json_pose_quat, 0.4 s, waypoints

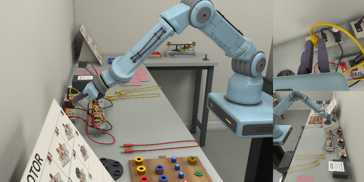R 788 163 155, 84 -6 -54, -11 -99 -7, 10. Base. Camera 711 1104 511, -14 -93 -33, -99 14 2
{"arm": {"position": [0.788, 0.163, 0.155], "rotation": [0.002, -0.875, 0.066, -0.479], "gripper": 0.010}, "base": [0.000, 0.000, 0.000]}

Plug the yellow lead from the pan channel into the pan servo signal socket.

{"arm": {"position": [0.815, 0.211, 0.088], "rotation": [-0.001, -0.881, 0.002, -0.473], "gripper": 0.000}, "base": [0.000, 0.001, 0.000]}
